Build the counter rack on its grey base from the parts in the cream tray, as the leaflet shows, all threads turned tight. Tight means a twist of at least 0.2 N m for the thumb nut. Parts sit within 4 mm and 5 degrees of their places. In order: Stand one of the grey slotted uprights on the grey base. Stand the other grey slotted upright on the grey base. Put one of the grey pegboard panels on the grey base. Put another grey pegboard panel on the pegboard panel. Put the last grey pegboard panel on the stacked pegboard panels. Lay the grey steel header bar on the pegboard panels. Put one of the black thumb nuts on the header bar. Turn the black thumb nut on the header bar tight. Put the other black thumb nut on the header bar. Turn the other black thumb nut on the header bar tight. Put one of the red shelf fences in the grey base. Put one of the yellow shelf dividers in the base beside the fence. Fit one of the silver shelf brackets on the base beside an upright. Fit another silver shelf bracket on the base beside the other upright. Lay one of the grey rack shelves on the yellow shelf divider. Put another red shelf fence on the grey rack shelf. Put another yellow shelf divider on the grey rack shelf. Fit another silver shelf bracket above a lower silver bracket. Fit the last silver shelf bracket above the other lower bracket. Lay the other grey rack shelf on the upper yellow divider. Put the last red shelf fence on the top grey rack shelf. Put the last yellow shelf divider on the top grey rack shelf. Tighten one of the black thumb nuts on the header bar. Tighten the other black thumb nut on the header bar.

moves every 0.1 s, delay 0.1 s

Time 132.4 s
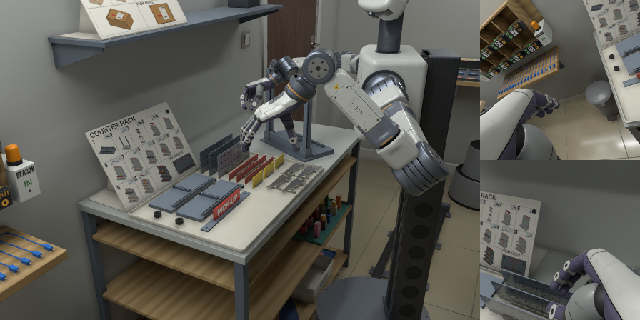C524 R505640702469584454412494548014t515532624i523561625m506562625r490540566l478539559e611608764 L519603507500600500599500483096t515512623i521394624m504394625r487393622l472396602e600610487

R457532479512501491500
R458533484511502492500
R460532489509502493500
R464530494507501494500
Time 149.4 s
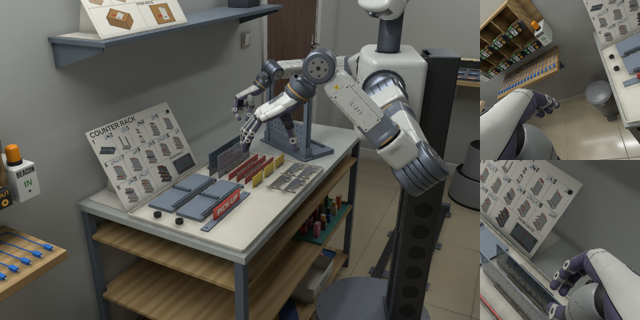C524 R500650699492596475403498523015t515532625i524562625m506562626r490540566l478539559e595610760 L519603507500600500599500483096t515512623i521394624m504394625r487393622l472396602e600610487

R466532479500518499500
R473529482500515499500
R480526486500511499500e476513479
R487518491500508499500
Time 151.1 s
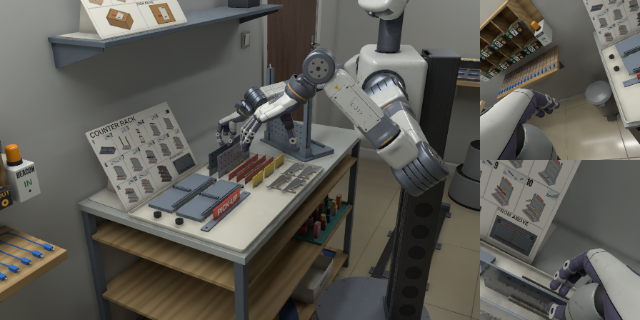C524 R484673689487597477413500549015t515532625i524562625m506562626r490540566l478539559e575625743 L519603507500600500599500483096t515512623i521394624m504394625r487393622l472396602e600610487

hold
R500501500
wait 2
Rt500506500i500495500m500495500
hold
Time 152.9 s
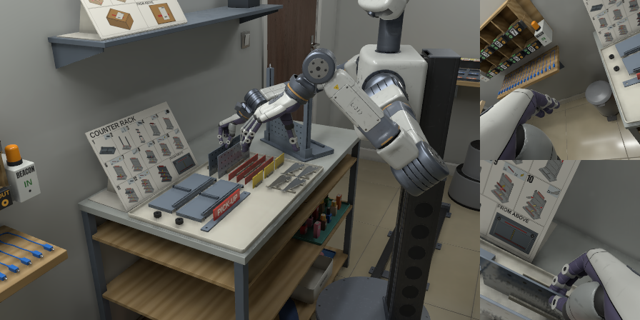C524 R484675689487597477413500549000t516542624i524554625m509554625r491540561l479540556e575626743 L519603507500600500599500483096t515512623i521394624m504394625r487393622l472396602e600610487

hold
R500499500r500501497l500501498
R500496500
R500492500
R500486500t503527487i496488495m496486492r500501499l500501498
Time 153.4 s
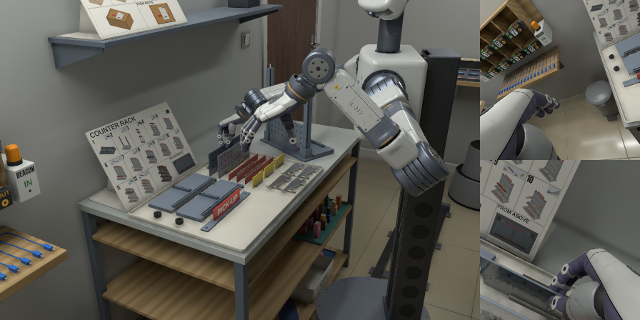C524 R484674689487597477413500549000t516541624i524554625m509554625r490541558l479541553e575626743 L519603507500600500599500483096t515512623i521394624m504394625r487393622l472396602e600610487

R500481500
R500477500
R500477500i498487494r499501499
R500482500e497491502
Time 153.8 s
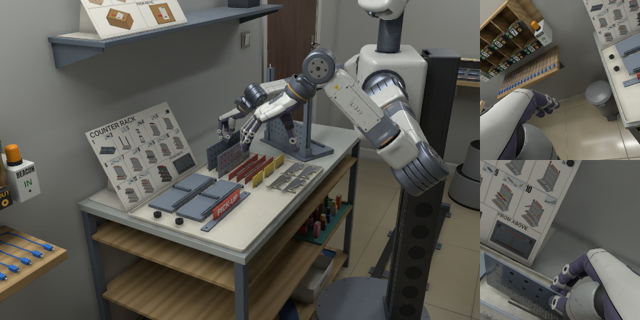C524 R484668689487596477413500549000t516542624i523555625m508553625r490542557l478542551e574624744 L519603507500600500599500483096t515512623i521394624m504394625r487393622l472396602e600610487

R501489500e497491502
R500494501e498495501
R500498500
hold
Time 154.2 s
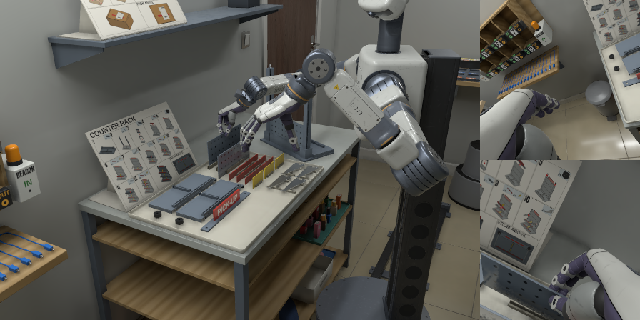C524 R484662689487597477413500549000t516542624i525554625m508553625r490542556l478542551e573621745 L519603507500600500599500483096t515512623i521394624m504394625r487393622l472396602e600610487

hold
Ri496488495r500501500l501498502
hold
Rl501498502
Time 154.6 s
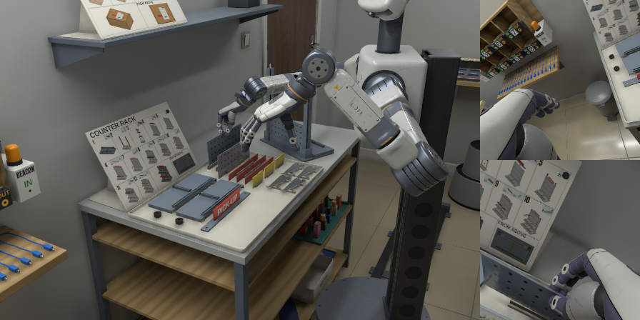C524 R483662689487597477413500549000t516542624i523554625m508553625r490543556l478541552e573621745 L519603507500600500599500483096t515512623i521394624m504394625r487393622l472396602e600610487

Rl501498502
Rl502498502
hold
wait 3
R501496502
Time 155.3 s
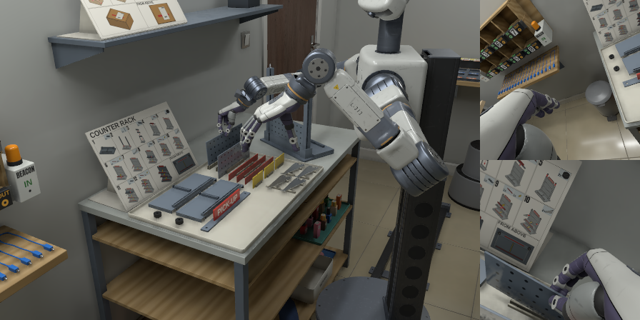C524 R484662689487597477413500549000t516542624i523555625m508553625r490543557l480538554e573621745 L519603507500600500599500483096t515512623i521394624m504394625r487393622l472396602e600610487

R501492504499498500500
R502482508498495501500
R504473512497492501500
R509463517496489502500
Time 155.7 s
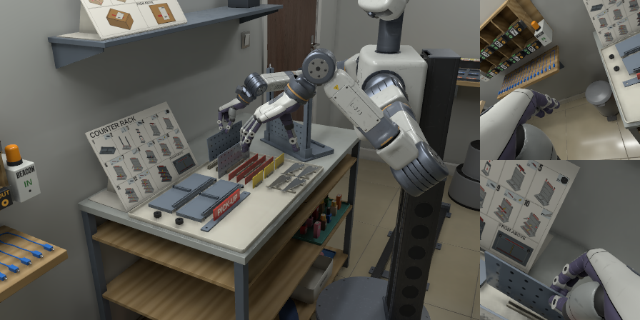C524 R484658691488596475411500545000t516542624i523555625m508553625r490543557l480538554e575619746 L519603507500600500599500483096t515512623i521394624m504394625r487393622l472396602e600610487

R513457520496486502500
R518453521496485503500
R522451521496484503500e531475522
R527453519497483503500
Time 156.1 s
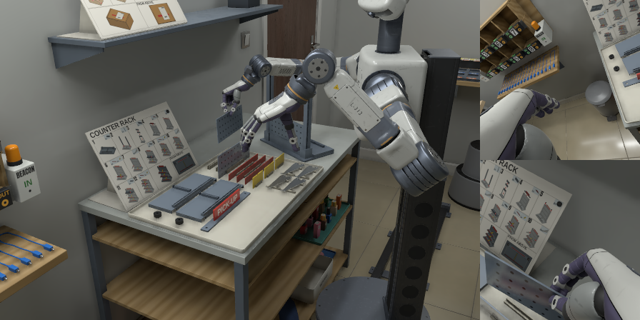C524 R490641698490594468404499528000t516542624i523555625m508553625r490543557l480538554e583612754 L519603507500600500599500483096t515512623i521394624m504394625r487393622l472396602e600610487

R530454519498483503500
R533457518498483503500
R535458518499483502500
R537460517500483502500
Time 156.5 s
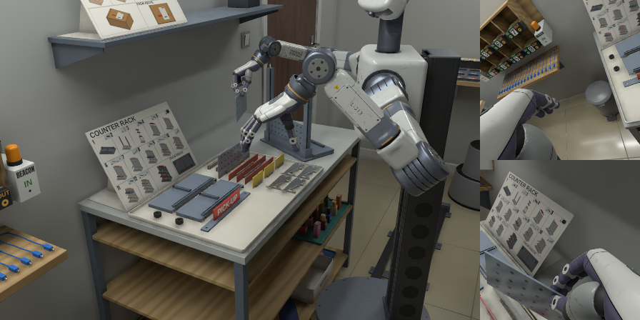C524 R502623706494593463400496506000t516542624i523555625m508553625r490543557l480538554e597604761 L519603507500600500599500483096t515512623i521394624m504394625r487393622l472396602e600610487

R538461517501483502500
R539463518501483502500
R540464519502483502500
R541465521502483502500
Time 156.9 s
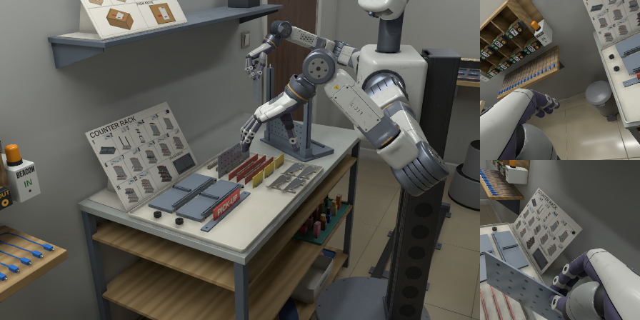C524 R517608712499593464402492483000t516542624i523555625m508553625r490543557l480538554e610598765 L519603507500600500599500483096t515512623i521394624m504394625r487393622l472396602e600610487

R541466522503482501500
R541467523504482501500
R540468523504483501500
R537471523504484500500
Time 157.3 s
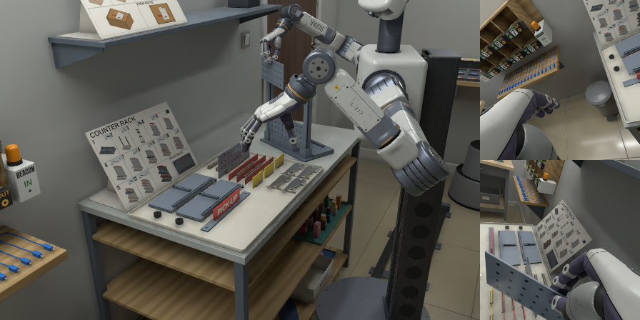C524 R534595721504595469409491460000t516542624i523555625m508553625r490543557l480538554e620594766 L519603507500600500599500483096t515512623i521394624m504394625r487393622l472396602e600610487

R533475522504485500500
R527481520504487500500
R521487517504490499500
R514495511503493499500
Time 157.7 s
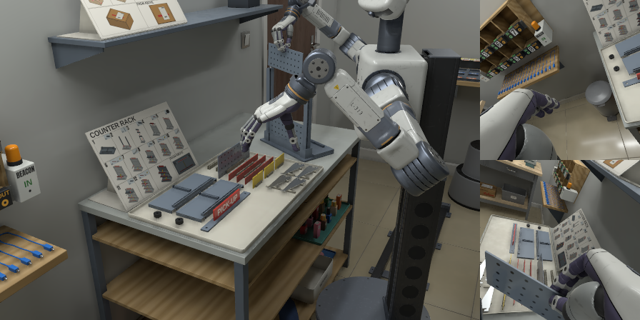C524 R546585729508597475418492443000t516542624i523555625m508553625r490543557l480538554e624592766 L519603507500600500599500483096t515512623i521394624m504394625r487393622l472396602e600610487

R508502507
R504506503500498499500
R501506501
R500504500
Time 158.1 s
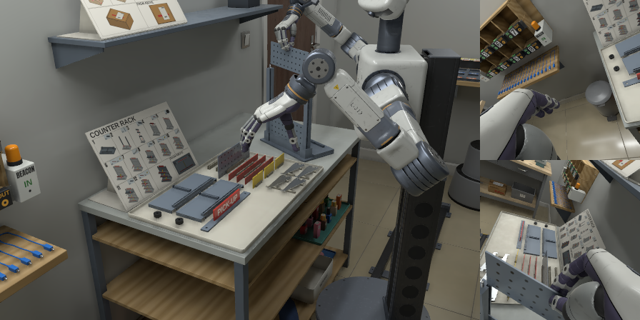C524 R550586732510597477421494439000t516542624i523555625m508553625r490543557l480538554e625592766 L519603507500600500599500483096t515512623i521394624m504394625r487393622l472396602e600610487

hold
hold
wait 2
R499501500
R498502500
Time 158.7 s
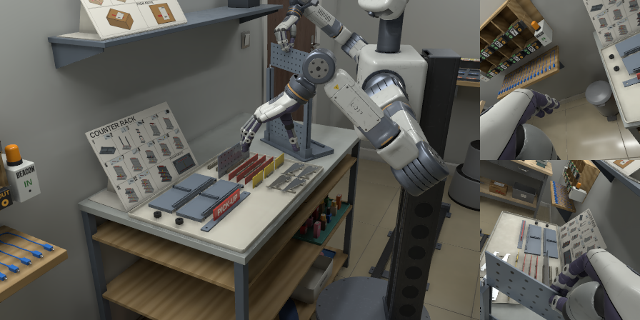C524 R549587732510597477421494439000t516542624i523555625m508553625r490543557l480538554e626592766 L519603507500600500599500483096t515512623i521394624m504394625r487393622l472396602e600610487

R499503500
R500504499
R500505499
R500505500
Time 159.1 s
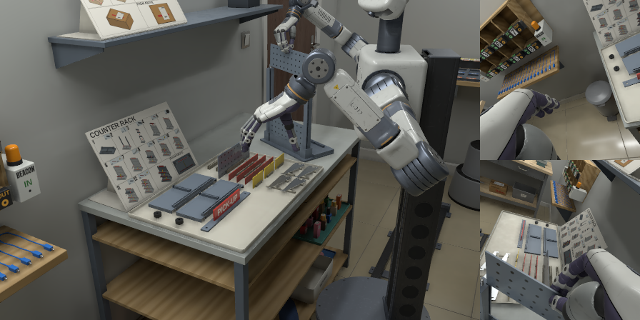C524 R549588732510597477421494439000t516542624i523555625m508553625r490543557l480538554e626592766 L519603507500600500599500483096t515512623i521394624m504394625r487393622l472396602e600610487

R499504500
R498504499
R499504499
R500505500
